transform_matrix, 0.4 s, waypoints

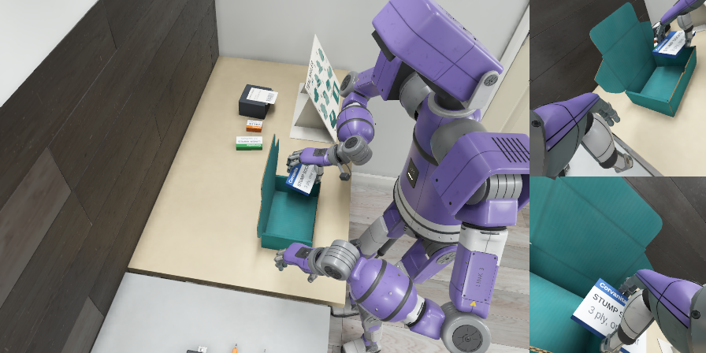R 272 -213 113, 18 -16 -97, 83 -50 24, 80, tips 15 -1 125, 21 94 125, 4 95 125, -13 94 122. L 371 134 138, 1 -1 -100, -64 77 -1, 62, tips 15 -8 125, 21 -85 126, 4 -86 125, -13 -86 122. Base. Camera 571 646 1147, -13 -64 -76, -98 18 1
right matrix: 0.523 0.832 0.184 0.272 0.851 -0.499 -0.163 -0.213 -0.044 0.242 -0.969 0.113; gripper: 0.080; thumb: 0.015 -0.001 0.125; index: 0.021 0.094 0.125; middle: 0.004 0.095 0.125; ring: -0.013 0.094 0.122
left matrix: -0.767 -0.642 0.006 0.371 -0.642 0.767 -0.006 0.134 0.000 -0.008 -1.000 0.138; gripper: 0.062; thumb: 0.015 -0.008 0.125; index: 0.021 -0.085 0.126; middle: 0.004 -0.086 0.125; ring: -0.013 -0.086 0.122
base: 0.000 0.000 0.000

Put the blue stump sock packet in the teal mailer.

right matrix: 0.360 0.933 -0.001 0.335 0.933 -0.360 0.000 -0.081 -0.001 -0.001 -1.000 0.102; gripper: 0.065; thumb: 0.015 0.010 0.126; index: 0.021 0.085 0.126; ring: -0.013 0.093 0.122
left matrix: -0.767 -0.641 0.004 0.370 -0.641 0.767 -0.007 0.134 0.001 -0.008 -1.000 0.137; thumb: 0.015 -0.008 0.124
